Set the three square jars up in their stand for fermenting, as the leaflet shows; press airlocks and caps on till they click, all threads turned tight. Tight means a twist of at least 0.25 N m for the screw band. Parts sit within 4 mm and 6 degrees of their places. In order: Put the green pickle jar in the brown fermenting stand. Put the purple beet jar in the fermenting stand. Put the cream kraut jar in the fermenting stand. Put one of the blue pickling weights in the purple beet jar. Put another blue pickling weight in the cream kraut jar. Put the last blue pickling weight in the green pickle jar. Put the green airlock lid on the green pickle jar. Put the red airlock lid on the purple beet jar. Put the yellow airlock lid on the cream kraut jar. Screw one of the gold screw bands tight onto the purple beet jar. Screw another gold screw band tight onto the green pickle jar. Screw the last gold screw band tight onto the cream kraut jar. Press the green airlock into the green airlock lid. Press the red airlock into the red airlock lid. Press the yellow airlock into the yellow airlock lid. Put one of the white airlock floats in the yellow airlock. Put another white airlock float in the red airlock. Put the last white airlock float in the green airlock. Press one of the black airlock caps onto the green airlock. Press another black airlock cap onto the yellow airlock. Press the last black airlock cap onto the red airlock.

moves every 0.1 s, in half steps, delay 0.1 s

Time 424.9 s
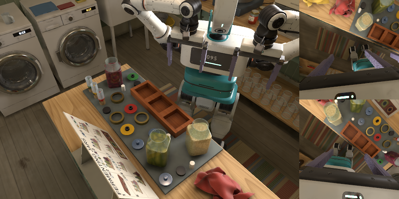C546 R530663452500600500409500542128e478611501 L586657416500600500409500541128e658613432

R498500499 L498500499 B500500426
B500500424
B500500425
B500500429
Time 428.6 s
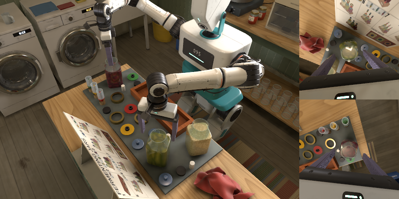C546 R440689509500600500486500599114e471636575 L500694383500600500406500533114e573630397

L501574498
L500572500
L499566502
L500540500
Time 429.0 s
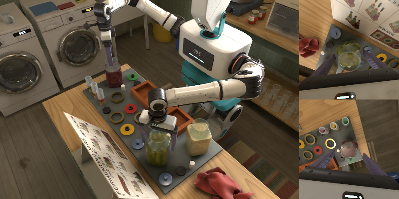C546 R440689509500600500486500599114e471635575 L500710383500600500406500533114e574637392

L500512500
hold
L500500500500500500460
L500500500500500500460
L500500500500500500460
hold
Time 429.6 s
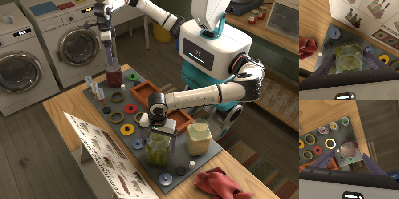C546 R440689509500600500486500599114e471635575 L500714383500600500406500533114e574639391

L500498500500500500460
L500500500500500500460
L499494502500500500490
L501464509500502500490
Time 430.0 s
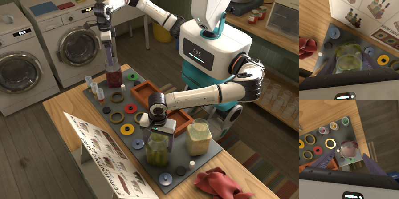C546 R440689509500600500486500599114e471635575 L500713383500600500406500533090e574639391

L502430524500504500490
L500418558499512502500
L504430589499522502500e511458523
L506458605499526502500e507464522
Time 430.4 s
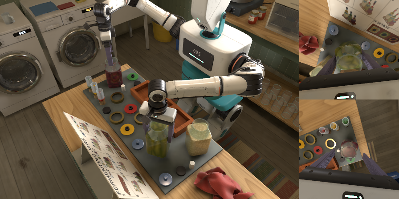C546 R440689508500600500486500599114e471635575 L500702391501600500408500539090e575634393

L507476609499526502500e501472520
L509486610500526500500e492476521
L507488609503526499500e487478523
L506490611502526501500e481480527
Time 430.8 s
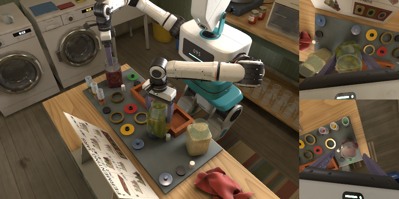C546 R440689508500600500486500599114e471635575 L502699418500600500419500559090e575627399

L509492610500526500500e478482530
L509490610500528500500e475484533
L508490607502526501500e472484536
L506490600502524501500e471486538
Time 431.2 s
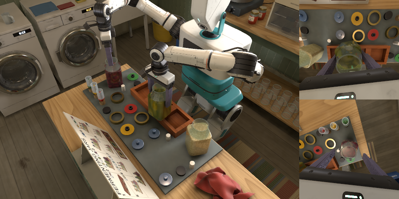C546 R440689509500600500486500599114e471636575 L504699439500600499431500573090e571624404

L504492587500520500500e472488536
L505492551500512500500e484494522
L503492516e495498507
Le502498501
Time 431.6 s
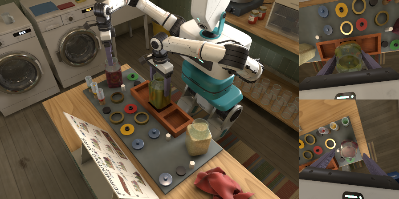C546 R440689509500600500486500599114e472635575 L505699454500600499441501581090e565622411

hold
R499504502 L500494500
R503530499500498500500 L500504500
R503558497499494502500 L501518498
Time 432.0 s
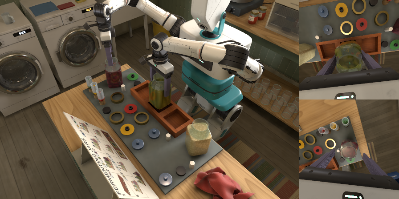C546 R440690509500600500486500599114e471636575 L504699454500600500441500580090e565622411

R501572498 L501524498
R502574501 L502526501
R502574501 L502528501e492508499
R500568500 L500532500e492508499
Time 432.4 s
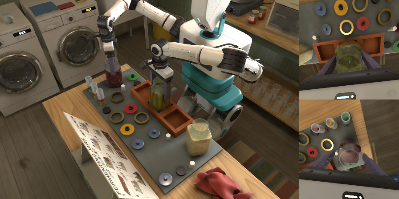C546 R440706508499600500483500599114e469641578 L505706454500600500441500580090e564624409

R500540500 L500516500e496504501
R502510501498500499500 L500498500500500500500e499500502
Le503500499
R500498500
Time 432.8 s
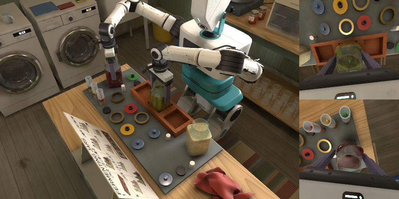C546 R440713508500600500483500599114e468645578 L504710454500600500441500580090e563626409

R500500500500500500460 L503504499500500500514
R500500500500500500460
R500500500500500500460
hold
R500500500500500500460
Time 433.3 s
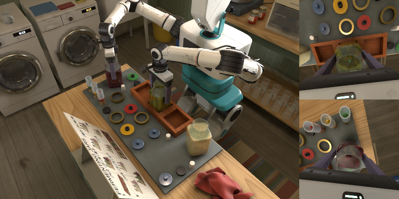C546 R440713508500600499483501599095e468645578 L505710454500600500441500580104e563626409

R501498498500500500490 L500500500
R501492498500500500490 L500494500
R505462498500498500490 L500464500
R516428497500496500500 L500430500e518474509
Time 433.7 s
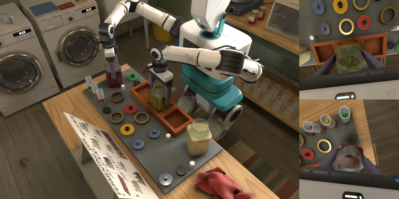C546 R440713508500600500483500599090e468645578 L504709454500600500441500580104e563626409

R547418494499486502500 L502402501e522466515
R578430490499476502500 L504388499500500500510e524468517
R596458478500470500500 L509384493500502500500e524472515
R597480461500470500500 L516394478500506500500e528476506
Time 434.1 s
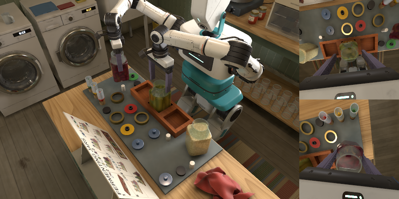C546 R452699507499600500471500596090e471640579 L505687454500600500441500580104e567620412

R593492445500474500500 L535438445500512500500e544492473
R586490434500476500500 L555486414500518500500e563512440
R581490423501478498500 L570516396501524498500e577528424
R576490421499480497500 L575528389501526498500e584538422
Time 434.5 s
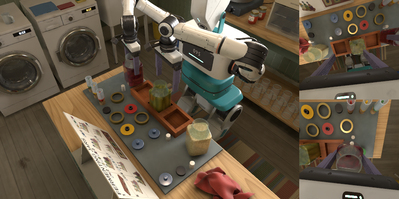C546 R472699494499600500452499588090e471634571 L514677440499600500450499587114e578618406

R567492427498482499500 L575532389498524499500e586546429
R556492435498484499500 L575532389498524499500e587552438
R533492461500490500500 L575532389498526499500e587556449
R511490487 L574532391499526497500e585558459
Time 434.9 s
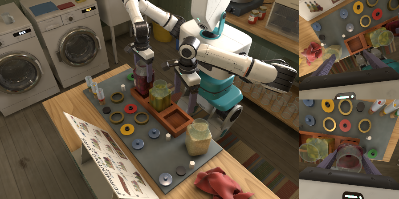C546 R486699479500600500441500581090e471628554 L530683415499600501468499595114e597628390

L565528404499522497500e572554471
L552522421498518499500e558544481
L532512452498510499500
hold
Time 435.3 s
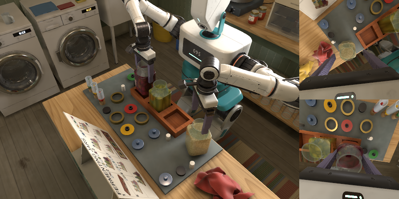C546 R486699479500600500441500580090e472627553 L543689396499600501483499599114e614640383

L500500500
R500492500
R500494500 L502504501
R499504502 L502530501
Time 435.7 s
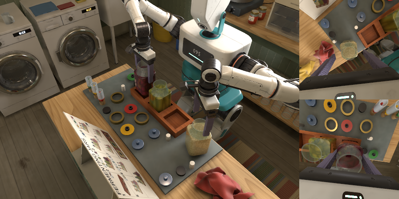C546 R486699479500600500441500580090e472627553 L543689395500600500483500599114e615641383

R498516506 L500558500
R499524504 L500572500
R502526501 L502574501e507520494
R502534501 L502574501
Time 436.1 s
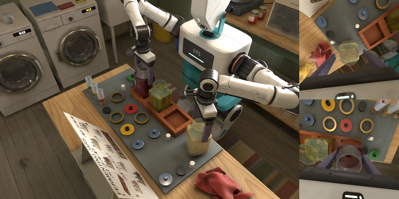C546 R486703480499600501441499581090e471629553 L543702395500600500483500599114e616645381

R499548502 L498566499
R499550504 L496540501
R497548508 L494512500
R494544511495500490500
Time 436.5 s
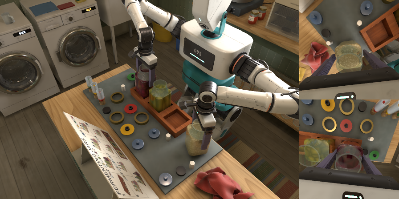C546 R486704478496600501441497581092e471628550 L544714395500600500483500599114e617649380

R493548512 L496498501
R493540512
R493536514500500494490
R492536516500500494490
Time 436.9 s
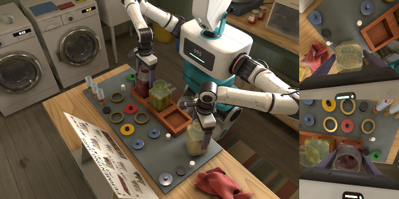C546 R487705478497600500441498581094e470629551 L544714395499600500483500599114e617649380

R493536514500500494490
hold
L493498502
L491498501
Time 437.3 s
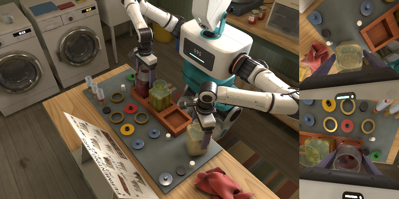C546 R487705478497600500441498581094e470629551 L544713395499600500483500599114e617649380

L491498501
hold
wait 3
R493520514
R493504514
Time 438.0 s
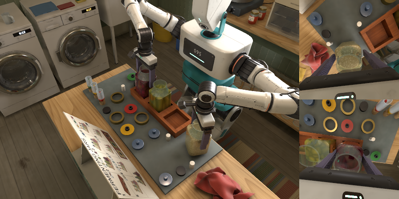C546 R487705478497600500441498581094e470629551 L543713395499600500483500599114e616649380

R493490514e499500515
R494476511e506492507
R499464504e509486503
R503460497500498500490e508488503
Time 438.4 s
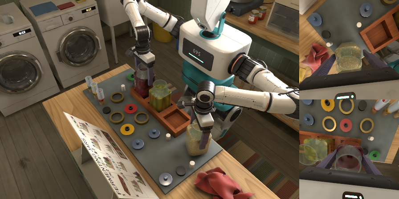C546 R485703480500600500442500581091e470630553 L542713395500600500483500599114e616649380

R503470499498498499490e505490504
R502486501498500499490e503496503
Re502498501
hold
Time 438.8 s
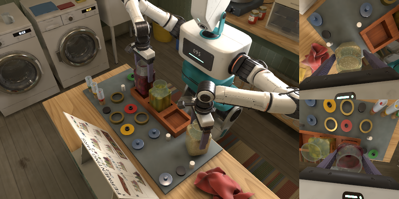C546 R486699480500600500441500581090e471628554 L542713395500600500483500599114e616649380

hold
hold
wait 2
R503506499
R506518496
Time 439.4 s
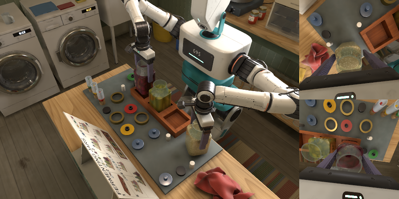C546 R486699480500600500441500581090e471628554 L542713395500600500483500599114e616649380

R505520498
R502514501
R502504501
hold
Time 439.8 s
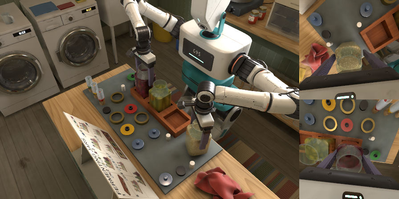C546 R486704479500600500441500581090e470630553 L542713395500600500483500599114e616649380

hold
hold
R500516500e498502495
R500536500e494508493
R501528503e496508494
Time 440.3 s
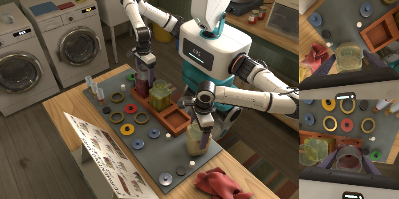C546 R486706479500600499441500581090e470630552 L543713395500600500483500599114e616649380

Re501502498
R502496501500500500500
hold
R502504501500500500514 L500500500500500500460
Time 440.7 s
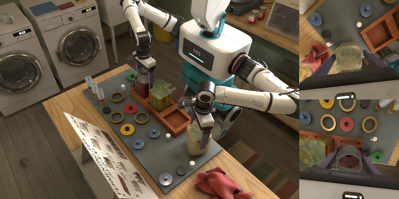C546 R486710479500600500441500581090e469631552 L542713395500600500483500599114e616649380

L500500500500500500460
L500502500500500500460
L500500500500500500460
L501500503500500500460
L501500503500500500490
